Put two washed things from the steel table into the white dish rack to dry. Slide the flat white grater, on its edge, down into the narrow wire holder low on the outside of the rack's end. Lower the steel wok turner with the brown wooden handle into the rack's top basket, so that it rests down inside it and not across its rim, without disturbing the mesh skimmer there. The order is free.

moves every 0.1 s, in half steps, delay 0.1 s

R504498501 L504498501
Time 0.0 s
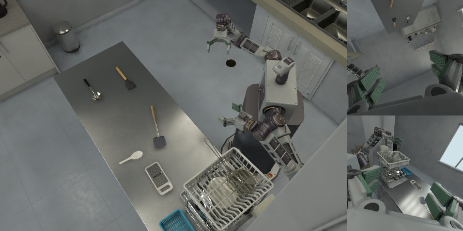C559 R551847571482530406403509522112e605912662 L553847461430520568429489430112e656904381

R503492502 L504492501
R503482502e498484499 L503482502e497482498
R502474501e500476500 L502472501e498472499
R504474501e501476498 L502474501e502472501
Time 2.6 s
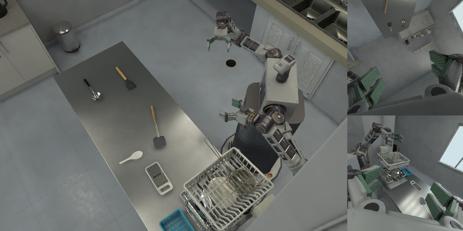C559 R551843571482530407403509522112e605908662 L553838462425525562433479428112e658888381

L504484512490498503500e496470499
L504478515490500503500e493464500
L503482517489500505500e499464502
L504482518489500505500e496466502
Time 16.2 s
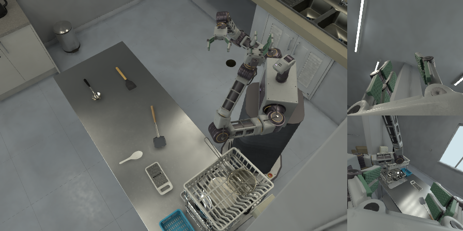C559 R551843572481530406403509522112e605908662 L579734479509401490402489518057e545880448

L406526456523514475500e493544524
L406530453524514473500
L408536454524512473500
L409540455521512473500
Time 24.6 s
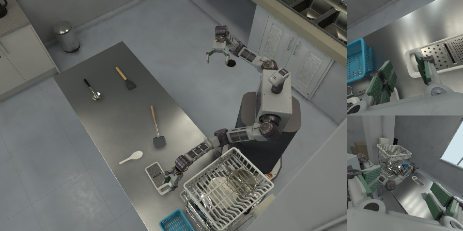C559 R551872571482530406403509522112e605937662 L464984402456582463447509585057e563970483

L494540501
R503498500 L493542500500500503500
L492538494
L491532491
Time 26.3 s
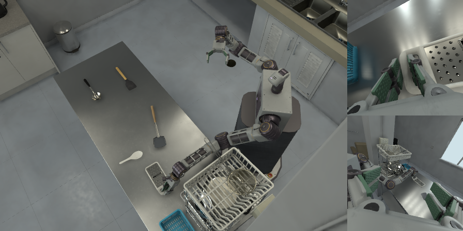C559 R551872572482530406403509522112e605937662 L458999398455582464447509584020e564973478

hold
hold
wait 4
R493502495500504497460 L503482502
R481506492497510493460 L501468506503500500500
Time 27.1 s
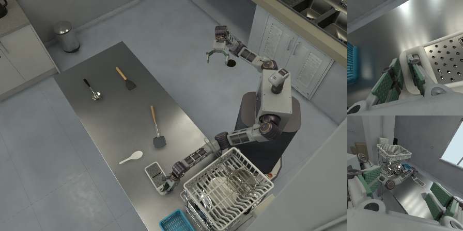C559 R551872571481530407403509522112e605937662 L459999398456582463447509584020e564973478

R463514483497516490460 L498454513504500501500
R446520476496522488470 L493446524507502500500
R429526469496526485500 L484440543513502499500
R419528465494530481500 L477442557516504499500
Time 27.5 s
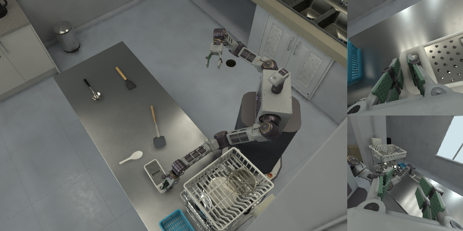C559 R543876568474530408407516532066e605937662 L458993401455583466448507585020e562970479

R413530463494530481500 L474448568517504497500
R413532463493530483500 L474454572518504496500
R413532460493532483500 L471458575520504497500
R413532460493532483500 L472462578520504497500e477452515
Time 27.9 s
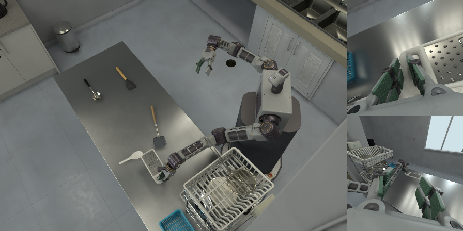C559 R522884560458531415420531551066e598934658 L451982417457588478450497587009e556960483

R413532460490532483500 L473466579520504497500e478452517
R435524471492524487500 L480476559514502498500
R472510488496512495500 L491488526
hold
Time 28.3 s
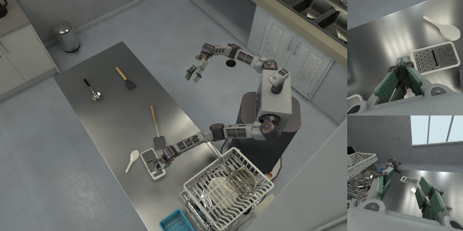C559 R506890553446533422435542563066e593933653 L446976430458590489452488587000e553953486

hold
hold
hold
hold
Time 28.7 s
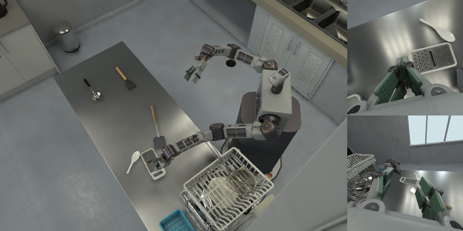C559 R507890553446532423435542563066e593933654 L446976430458590490452488587000e553953486

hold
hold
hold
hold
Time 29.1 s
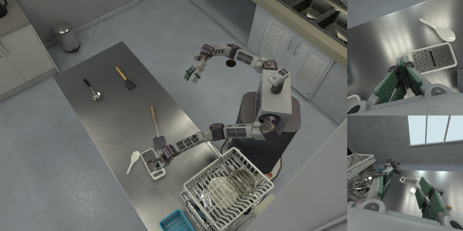C559 R507890553446532423435542563066e593933654 L446976430458590490452488587000e553953486

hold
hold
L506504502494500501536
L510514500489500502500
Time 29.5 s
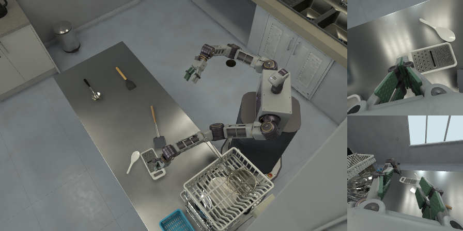C559 R507890553446532423435542563066e593933654 L446976430458590489452488587000e554954486

L514528500483500503500
L516534499479502505500
L517540500475502507500
L517540500475500507500
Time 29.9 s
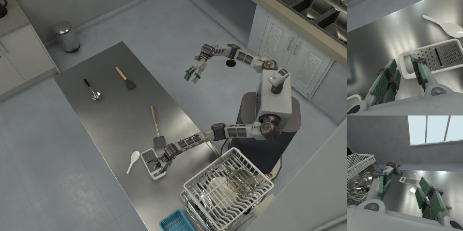C559 R507890553446532423435542563066e593933654 L448983430456587478453498588036e560963490

L512540496479500505500
L502536494486500502500
L493534490492500501500
L489530487
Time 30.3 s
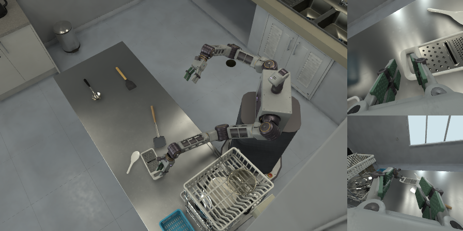C559 R507890553446532423435542563066e593933654 L450991430453582467453508588036e565969492

L488528486
L488528489
L490524490
L491520491
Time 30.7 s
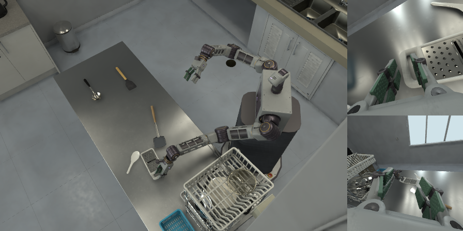C559 R507890553446532423435542563066e593933654 L447998427453582466453509588036e564970488

L496510495
hold
hold
hold
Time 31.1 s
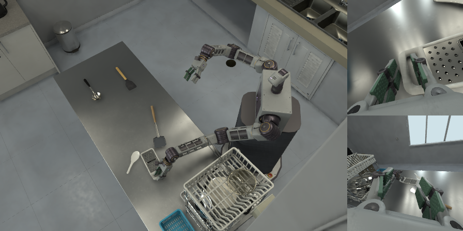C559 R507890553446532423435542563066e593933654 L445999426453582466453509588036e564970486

L503496500500500500464
hold
hold
L502496501
